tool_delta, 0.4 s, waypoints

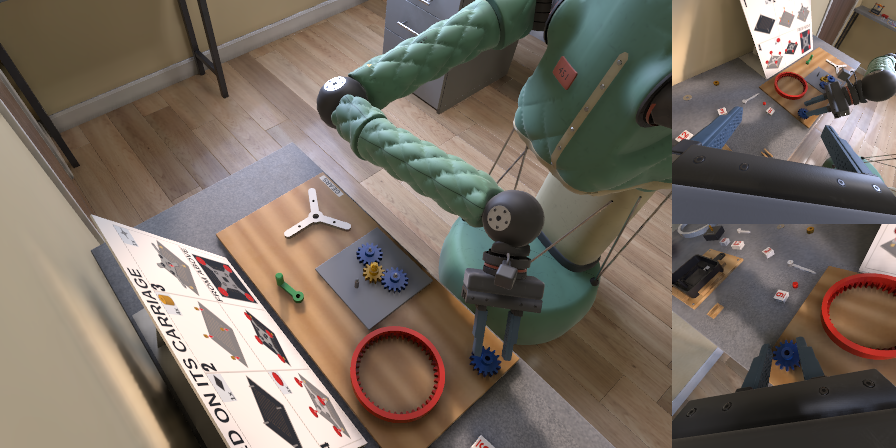R 241 702 269, -12 67 -73, -99 0 16, 34. L 377 507 109, -77 57 27, 33 0 94, 110. Camera 757, -1 81 59, 100 1 0

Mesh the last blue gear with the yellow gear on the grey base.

R487501515500501501499 L500500500500500500500
